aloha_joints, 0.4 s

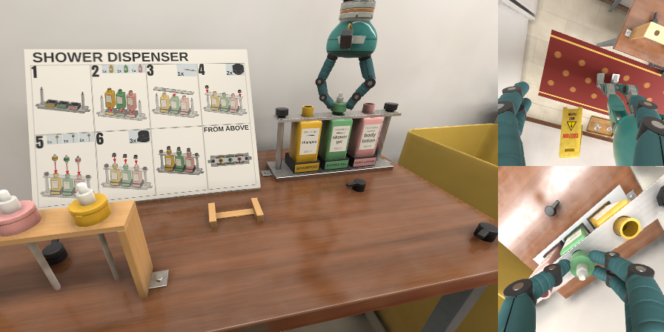R joints 86 71 -79 63 -80 84 152, 550 -448 165, 1 0 -100, 79 61 0, 24, tips 0 -21 145, 12 18 146, -12 21 147. L joints 65 93 -21 111 -69 115 -47, 343 380 352, 0 0 -100, 0 -100 0, 126, tips 0 75 145, 12 -74 147, -12 -74 147. Torso joints 480. Base. Head -27 27. Camera 189 -41 265, 79 -40 -45, -45 -89 0
[1.130, 1.624, -0.370, 1.939, -1.198, 2.015, -0.822, 1.00, 0.000, 0.075, 0.145, 0.012, -0.074, 0.147, -0.012, -0.074, 0.147, 1.507, 1.241, -1.381, 1.104, -1.398, 1.471, 2.661, 0.19, 0.000, -0.021, 0.145, 0.012, 0.018, 0.146, -0.012, 0.021, 0.147, 0.480, 0.000, 0.000, 0.000, -0.471, 0.472]

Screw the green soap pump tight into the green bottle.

[1.129, 1.623, -0.370, 1.939, -1.198, 2.015, -0.822, 1.00, 0.000, 0.075, 0.145, 0.012, -0.074, 0.147, -0.012, -0.074, 0.147, 1.508, 1.239, -1.380, 1.095, -1.400, 1.473, 2.647, 0.26, 0.000, -0.027, 0.145, 0.012, 0.024, 0.146, -0.012, 0.026, 0.147, 0.480, 0.000, 0.000, 0.000, -0.471, 0.472]
